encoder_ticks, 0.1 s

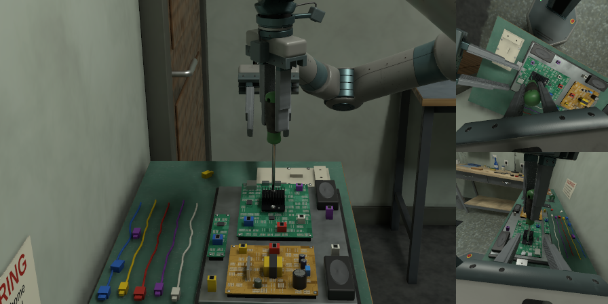R joints 54 37 -39 112 -76 71 -32, 554 -35 145, -3 88 -47, 100 4 0, 60. L joints 133 14 -122 103 130 -68 105, 538 34 187, 0 1 -100, -61 79 0, 33. Torso joints 613. Base. Camera 497 1234 629, 10 -92 -39, -99 -10 -2
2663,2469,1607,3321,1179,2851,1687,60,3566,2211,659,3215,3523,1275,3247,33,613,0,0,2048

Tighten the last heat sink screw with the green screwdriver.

2663,2469,1607,3321,1178,2851,1687,60,3509,2243,736,3216,3464,1217,2905,23,614,0,0,2048
